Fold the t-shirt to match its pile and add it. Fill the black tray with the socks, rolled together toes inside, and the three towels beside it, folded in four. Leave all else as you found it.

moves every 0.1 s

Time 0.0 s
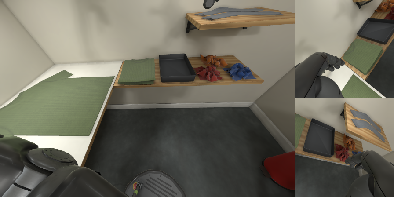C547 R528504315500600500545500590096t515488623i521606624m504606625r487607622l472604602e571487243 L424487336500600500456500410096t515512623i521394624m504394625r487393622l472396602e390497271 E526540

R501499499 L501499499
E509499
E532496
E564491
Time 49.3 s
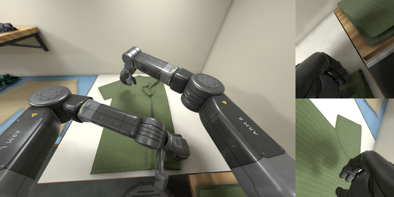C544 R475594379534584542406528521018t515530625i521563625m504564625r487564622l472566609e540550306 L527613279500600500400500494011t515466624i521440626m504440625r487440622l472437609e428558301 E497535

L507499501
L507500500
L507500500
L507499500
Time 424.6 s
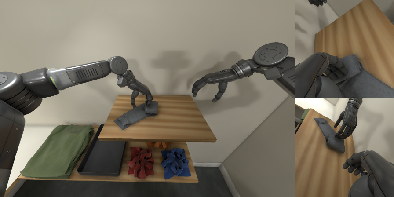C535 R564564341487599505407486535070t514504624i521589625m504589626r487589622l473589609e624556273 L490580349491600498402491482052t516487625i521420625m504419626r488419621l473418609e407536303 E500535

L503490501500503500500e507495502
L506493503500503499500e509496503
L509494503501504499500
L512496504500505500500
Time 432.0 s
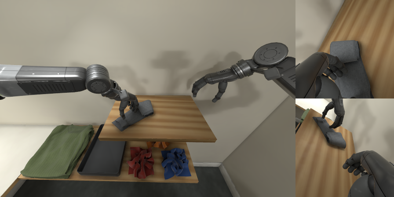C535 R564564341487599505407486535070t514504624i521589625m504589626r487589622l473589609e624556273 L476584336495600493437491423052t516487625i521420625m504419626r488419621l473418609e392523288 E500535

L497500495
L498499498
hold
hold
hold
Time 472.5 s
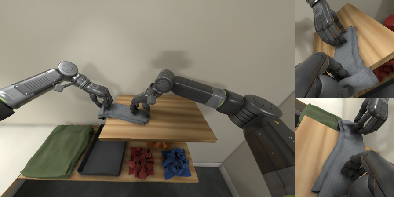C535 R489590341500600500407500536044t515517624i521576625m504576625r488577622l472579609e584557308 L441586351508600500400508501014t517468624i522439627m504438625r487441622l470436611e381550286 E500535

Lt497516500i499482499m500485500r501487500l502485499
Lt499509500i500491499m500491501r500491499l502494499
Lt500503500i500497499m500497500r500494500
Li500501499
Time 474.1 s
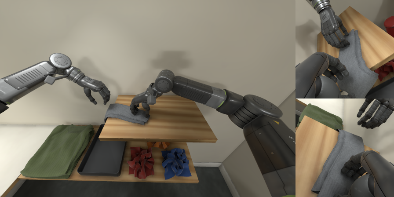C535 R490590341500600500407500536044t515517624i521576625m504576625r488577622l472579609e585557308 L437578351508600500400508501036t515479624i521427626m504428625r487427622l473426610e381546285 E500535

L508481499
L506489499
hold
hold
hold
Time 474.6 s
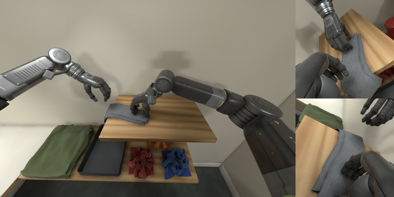C535 R490590341500600500407500536044t515517624i521576625m504576625r488577622l472579609e585557307 L439573351508600500400508501036t515479624i521427626m504428625r487427622l473426610e382545286 E500535

Ri499500500
Rt500501500
hold
R501500499
R501501499
hold
Rm501500500
Rt500500501
Ri501500501
hold
Ri501500500
hold
Rm499500500
R504501498t499499499
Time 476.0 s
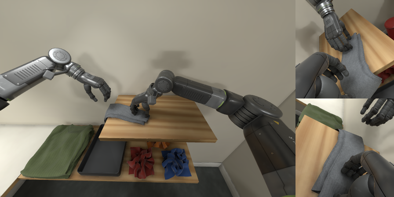C535 R490590341500600500407500536043t515518625i522576625m505576625r488577622l472579609e585557308 L439573351508600500400508501036t515479624i521427626m504428625r487427622l473426610e382545286 E500535

R506501498
R510501499i499500500
R512501500
R514501500t500499500
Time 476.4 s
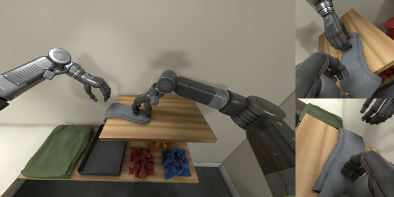C535 R492590341500600500407500536044t515517624i521577625m504577625r488577622l472579609e587558307 L439573351508600500400508501036t515479624i521427626m504428625r487427622l473426610e382545286 E500535

R514501500
R513501500
R513501500
R513501500
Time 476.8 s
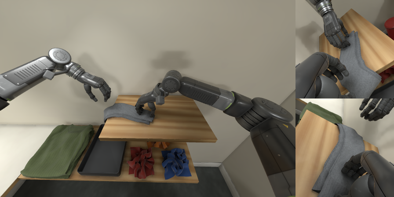C535 R497590341500600500407499536044t515517624i521577625m504577625r488577622l472579609e591558305 L439573351508600500400508501036t515479624i521427626m504428625r487427622l473426610e382545286 E500535

R513501499
R514501499t501499500
R514502499i500499500
R514502500
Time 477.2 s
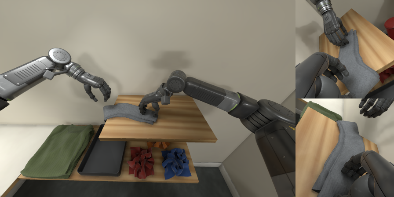C535 R501590342499600500407499536045t515517624i521577625m504577625r488577622l472579609e594559303 L439573351508600500400508501036t515479624i521427626m504428625r487427622l473426610e382545286 E500535

R514501500i501499500
R514501500
R514501500i500498500
R514501500t499500501m501499500
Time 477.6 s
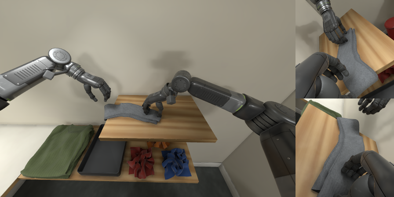C535 R506590342500600500407499536045t516517624i521577625m504577625r488577622l472579609e597559301 L439573351508600500400508501036t515479624i521427626m504428625r487427622l473426610e382545286 E500535

R513501499
R514501499
R513502500
R513502500
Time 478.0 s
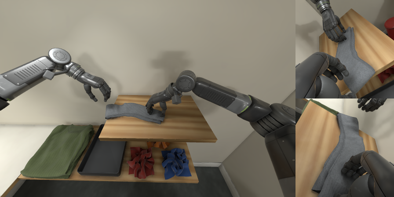C535 R510590342500600500407500536043t515518625i521576625m505576625r488577622l472579609e600560299 L439573351508600500400508501036t515479624i521427626m504428625r487427622l473426610e382545286 E500535

R514501500t500498500m499500500
R513501500
R511501499
R509501499
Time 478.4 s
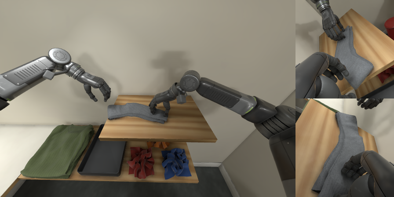C535 R514590343500600500407500536043t515517625i521576625m504576625r488577622l472579609e603560297 L439573351508600500400508501036t515479624i521427626m504428625r487427622l473426610e382545286 E500535

R507501499t500499499i500500499
hold
hold
R502501499
Ri500500501
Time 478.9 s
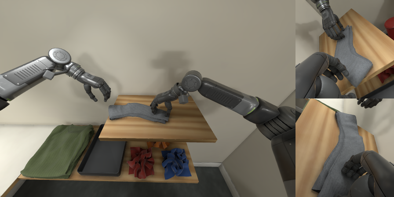C535 R516590343500600500407500536044t515517624i521576625m504576625r488577622l472579609e604560297 L439573351508600500400508501036t515479624i521427626m504428625r487427622l473426610e382545286 E500535

hold
Rt499499501m500501501 L502499498500499500500t500495500i500505500m500504500r500504500l500503500
L505501496500497499500
L508503494500494499500t500499500i500501500m500500501l500503500
L511505492500492498500t500494499i500503499m500501500
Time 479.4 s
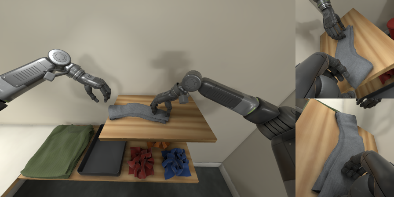C535 R516590343500600500407499536045t515517625i521576625m504576626r488577622l472579609e604560297 L440574350509600500400509497029t515475624i521432626m504431625r487431622l473429610e381545285 E500535

L512506491500491498500t500499500i500501500m500501500
L511507491501490498500t500496499i500504499
L510507492501490497500t501492498i500505499m500503499
Rt501500500 L509508492501490497500t500502500i500499500m500501500e491502488
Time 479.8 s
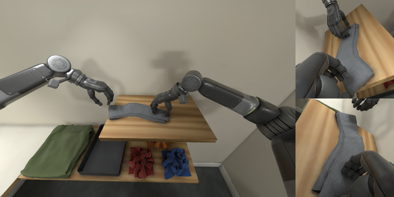C535 R516590343500600500407500536045t515517625i521576625m504576626r488577622l472579609e604560297 L444577347511599502402511485024t515472624i521434625m504431625r487431622l473429610e377547280 E500535

L508509494500490497500e491501488
L507509495500490497500
L506510496501491498500
Rm501500500 L505510497501492498500
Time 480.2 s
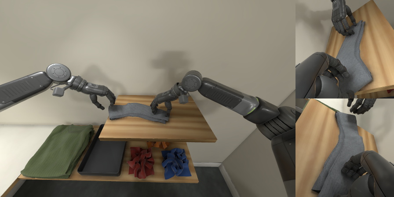C535 R516590343500600500407500536044t515517625i521576626m504577626r488577622l472579609e604561297 L447581345515599504406515471027t515474624i521432625m504432625r487431622l473429610e374548276 E500535

L503510498500494499500
L502511498500497499500
L502512499
L502511499
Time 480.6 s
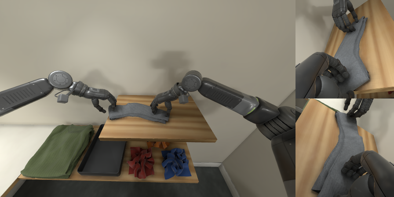C535 R516590343500600500407500536044t515517625i521576626m505576625r488577622l472579609e604561297 L448586345516599506408517466027t515474624i521432625m504432625r487431622l473429610e373550274 E500535

Rm499500500 L502508499
L501506499
Rt500500499 L501503499
L501501499
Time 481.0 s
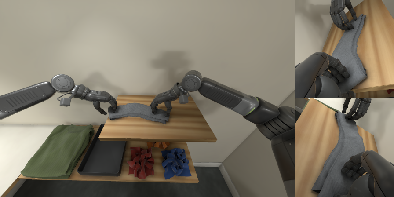C535 R516590343500600500407500536044t515517625i521576626m504576625r488577622l472579609e604561297 L448589345516599505407517466027t515474624i521432625m504432625r487431622l473429610e373551275 E500535

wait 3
L501500499
Rt500500501 L501501499
L501501499
Rt500501501i499499500 L501501499
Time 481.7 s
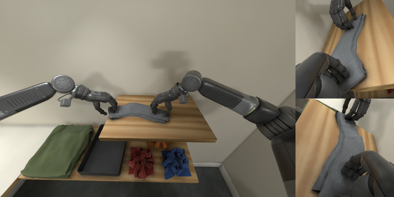C535 R516590343500600500407499536044t515517624i521576626m504576625r488577622l472579609e604561297 L448590345516599506407517466027t515474624i521432625m504432625r487431622l473429610e373551275 E500535

L501501499i500500501
L501501499m501499501
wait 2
Ri501500500
hold
Ri501500499
Rt500500499 Li500499499m499500500
hold
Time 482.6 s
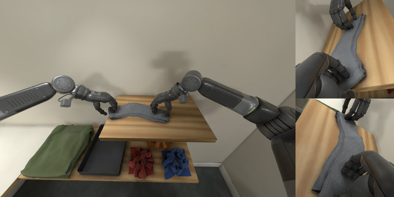C535 R516590343500600500407500536044t515518625i521576625m504576625r488577622l472579609e604561297 L448590345516599506408517466027t515474624i521433626m505432626r487431622l473429610e372551275 E500535

hold
Rm501500500
Ri500499501 Lt500499500i500501500m500503500r500503500l500502500
L502501499t500496501i500503501m500505500r500505500l500505500
L503501500m500505500r500505500
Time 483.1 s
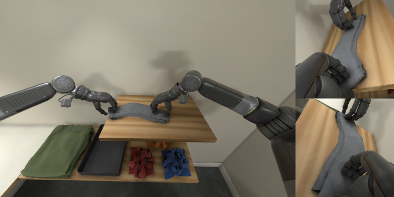C535 R516590343500600500407500536044t515517624i521576625m505576625r488577622l472579609e603561297 L449590345516599506408517466023t515472624i521434625m504435625r487435622l473432610e372551275 E500535

Rt500500501 L504501500t500496500i500504500m500505500r500505500l500506500
Ri499500500 L503501500t500495500i500505500m500505500r500505500l500506499
Rm499501500 L503501500t500494500i500505500m500505500r500505500l500506499
L503501500i500504500m500505500r500505500l500506500
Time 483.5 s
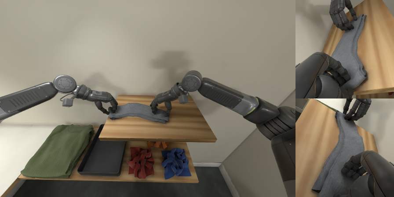C535 R516590343500600500407500536044t515518625i521576625m504576625r488577622l472579609e603561297 L450590346516599506408517466013t515468625i521439625m504439626r487440622l472439609e373551276 E500535

Rt499499500 L503501500t500494500i500505500m500506500r500505500
L503502500t500494500i500505500m500506500r500505500l500505500
L503502500t500493499i500505500m500506499r500506500l500506500
Rt500499500i500499500 L503502500t500492499i500506500m500507499r500506500l500506500
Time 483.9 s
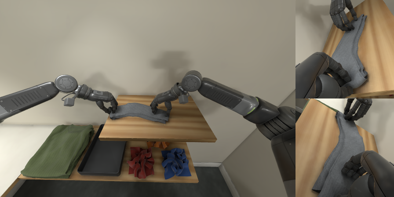C535 R516590343500600500407500536044t515518625i520576625m504577625r488577622l472579609e603561297 L451589346516599506407517466005t515464626i521444626m504444626r487446622l472446609e373551276 E500535

Rm500500501 Lt500490499i500506500m500502500r500506500l500505500
Ri501499500 L502502499t500495499i500507499m500501499r500506499l501504500
Lt500493498i500504499m501503499
Rt500499500 Lt501485495i499508497m501506498
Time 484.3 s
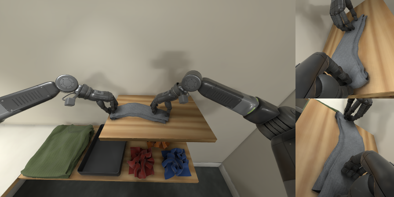C535 R516590343500600500407500536044t515517625i521576625m504576625r488577622l472579609e603561297 L451589346516599506407517466003t515465626i521448626m504445626r487452622l473450610e374551277 E500535

Lt502476492i499511496m501508498
Lt502472489i499512494m500508496
Li499512495
Lt502472489m500508496
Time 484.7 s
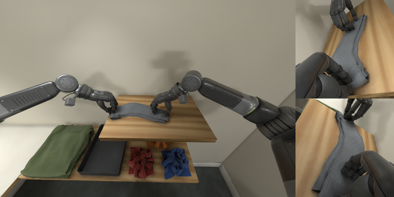C535 R516590343500600500407500536044t515517624i521576625m504576626r488577622l472579609e603561297 L451589346516599506407517466001t516463626i522447626m503447626r487452622l473451609e374551277 E500535

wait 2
R501497499 L501500499
R501492499t501499500m501500500 L501497499
R501487499 L502493499
R501483499t501500500i499500500 L502489498
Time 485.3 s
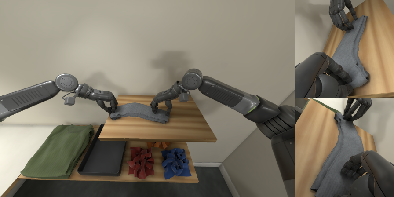C535 R516588343500600500407500536044t515517625i521576625m505576626r488577622l472579609e603559297 L452588346516599505407517466001t516462626i522447626m503447626r487452622l473451609e374551277 E500535

R503482498t500501500m499500500 L503487498500501501500
R505483498i500501500m499500500 L504486499499502502500
R509485499 L506486499499503503500
R512486499 L507486499499503503500
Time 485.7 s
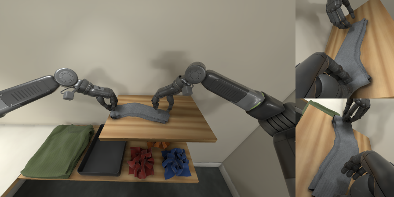C535 R517581343500600500407500536044t515517625i521576625m504576626r488577622l472579609e604557297 L453584346514599504406514468000t516462626i522447626m503447626r487453621l473451609e376549279 E500535

R516487499 L507486500500503502500
R518488499 L507486500500503502500
R519490499 L506488499499503502500
R517492499 L506489499499502502500
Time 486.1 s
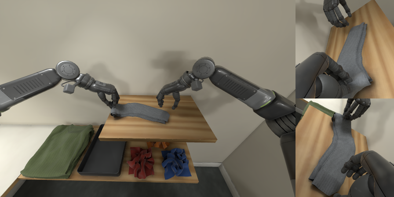C535 R524577343500600500407500536044t515517625i521577625m504576626r488577622l472579609e607555294 L455579346511599503405511472000t516462626i522447626m503447626r487453621l473451609e378546282 E500535

R514495498 L505492500500502501500
R511496498 L504494500
hold
hold
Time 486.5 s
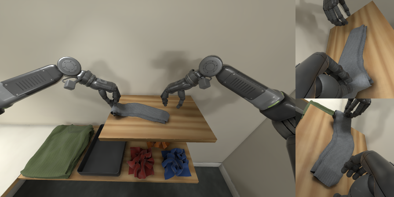C535 R528576342500600500407500536044t515517625i521577625m504576626r488577622l472579609e609555292 L456576347510599503404510474000t516462626i522447626m503447626r487453621l473451609e379545283 E500535

R500499499
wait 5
R499499499
hold
hold
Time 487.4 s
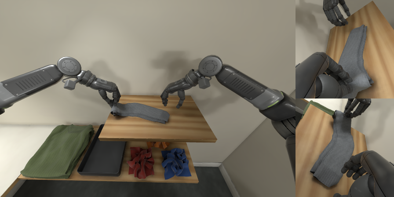C535 R528576342500600500407500536044t515517625i521577625m504576626r488577622l472579609e609555292 L456576347510599503404510474000t516462626i522447626m503447626r487453621l473451609e379545283 E500535

hold
R506497498 L502495499500501500500e503493502
R511495498 L503490499500502500500e504493504
R518493498 L506485500500503501500
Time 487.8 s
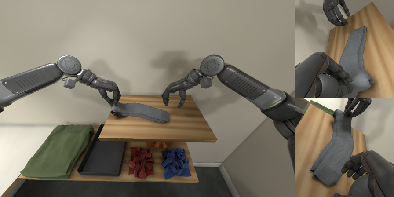C535 R530575342500600500407500536044t515517625i521577625m504576626r488577622l472579609e610555291 L457575347510599502404510475000t516462626i522447626m503447626r487453621l473451609e380543283 E500535

R522491498 L507482500500504501500
R525491499e510495490 L507480501500504500500
R524490498 L507479501500504500500
R524491498 L506478500500504500500
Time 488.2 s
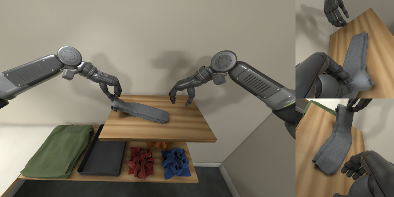C535 R537572342500600500407500536044t515517625i521577625m504576626r488577622l472579609e614554287 L459569347510600502403510479000t516462626i522447626m503447626r487453621l473451609e383541287 E500535

R523491498 L506478500500504500500
R524491498 L505478500500504500500
R524492498 L505478501500504500500
R524492498 L504477500500504500500e510488506
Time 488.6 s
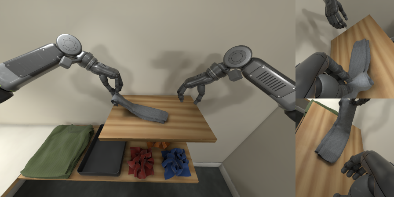C535 R548569342500600500407500536044t515517625i521577625m504576626r488577622l472579609e617554283 L461559348510600501402510485000t516462626i522447626m503447626r487453621l473451609e387538290 E500535

R524492498501500501500 L503477500500504500500
R524492497501499503500 L502476500500503499500
R525493496501499504500 L502476500501503499500
R525493497501500504500 L502475500501503499500
